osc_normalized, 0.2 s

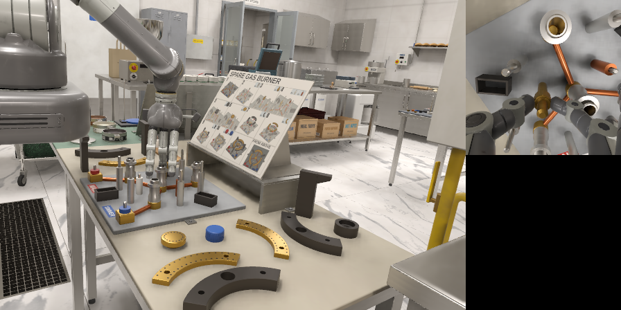R 416 258 85, 0 -1 -100, -40 -92 1, 20, tips 0 -24 174, 30 108 170, 0 19 176, -30 103 173. Base. Camera 66 -740 405, 49 83 -27, 87 -49 8

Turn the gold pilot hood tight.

[0.003, -0.004, -0.002, 0.011, -0.012, -0.362, 0.94, 0.000, 0.000, 0.000, 0.000, -0.027, 0.017, 0.000, 0.000, 0.000, 0.000, -0.016, 0.004, 0.000, 0.000, 0.000]
